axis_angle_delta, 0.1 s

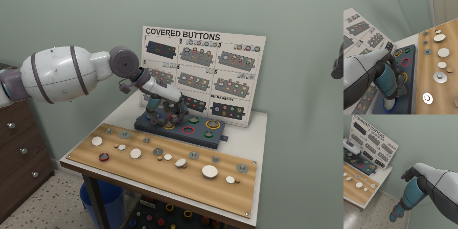R 663 -413 325, 0 0 -100, 100 0 0, 119, tips 21 -14 152, 30 130 154, 6 130 155. L 879 -34 28, 2 -5 -100, -46 89 -5, 11, tips 24 -35 133, 26 -77 136, 9 -55 79. Camera 283 -259 486, 78 28 -55, 33 -94 -1

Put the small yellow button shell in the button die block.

right position: 0.0 0.0 0.0
left position: -1.7 1.3 1.7; rotation: -0.01 -0.04 1.00 0.8; gripper: 1.4; thumb: 0.0 0.3 0.0; index: -0.1 -0.4 0.0; middle: 0.0 0.0 0.3
